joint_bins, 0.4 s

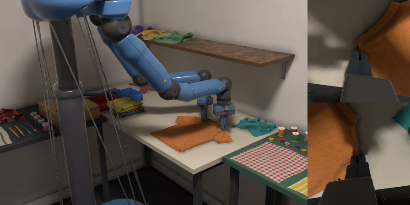R joints -16 31 57 0 -89 -68, 596 -65 32, 0 0 -100, 99 -10 0, 3. L joints -14 23 70 0 -93 -28, 562 96 30, 0 0 -100, -67 -75 0, 2. Torso joints 686. Base. Camera -135 -1525 766, 24 91 -34, 96 -27 -5

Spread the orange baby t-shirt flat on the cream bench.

128 128 126 128 130 128 14 128 128 127 128 129 128 6 128 128 128 128
